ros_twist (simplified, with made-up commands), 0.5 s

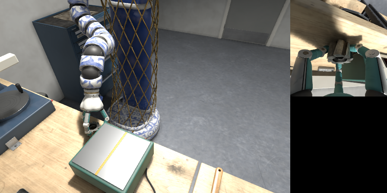R 724 301 927, 46 17 -87, 12 96 25, 52, tips 0 -33 146, 33 19 146, -27 16 145. Camera 1036 734 1528, -66 -36 -66, -46 89 -3

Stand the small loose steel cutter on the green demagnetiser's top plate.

twist: {linear: {x: 0.011, y: 0.026, z: 0.194}, angular: {x: 0.00, y: -0.01, z: 0.04}}
gripper: {position: 0.037}
thumb: {thumb_x: 0.000, thumb_y: 0.000, thumb_z: 0.000}
index: {index_x: 0.000, index_y: 0.000, index_z: 0.000}
middle: {middle_x: -0.003, middle_y: 0.000, middle_z: 0.002}
